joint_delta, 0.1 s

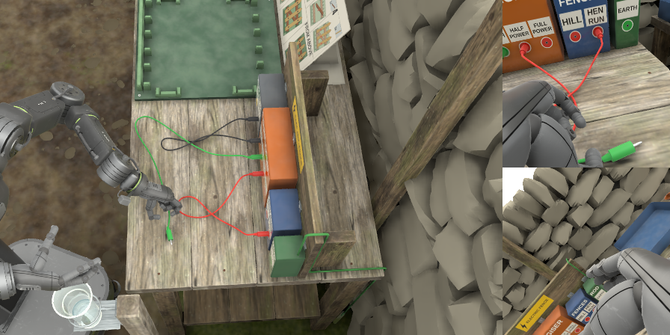R joints 98 43 -62 141 54 -69 162, 401 22 452, 21 97 -14, 94 -23 -23, 81, tips 13 -10 103, 18 89 104, 3 90 105, -11 90 102, -24 88 86. L joints -13 51 -4 135 20 -68 85, 436 271 55, 29 -41 -87, -81 -59 0, 15, tips 14 -20 90, 14 -59 92, 6 -37 62, -8 -34 55, -18 -33 49. Torso joints 687. Base. Camera 772 -194 1436, -11 45 -89, 94 35 6

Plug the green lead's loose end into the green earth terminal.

L504498496499499497500499t499500500m500500500r500500499l500500499 B500500500
